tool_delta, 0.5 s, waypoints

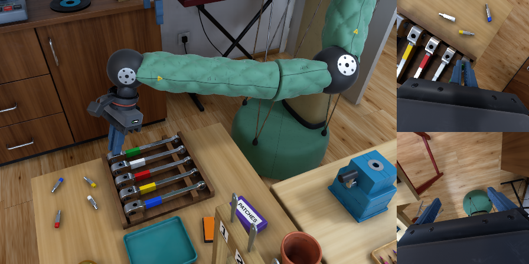R -135 446 988, 0 100 0, -40 0 92, 110. L -204 609 576, -25 94 -24, -69 1 72, 8. Camera 672, 0 69 72, 100 -1 0

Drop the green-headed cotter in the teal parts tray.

R500500500500500500500 L517489460500500499492
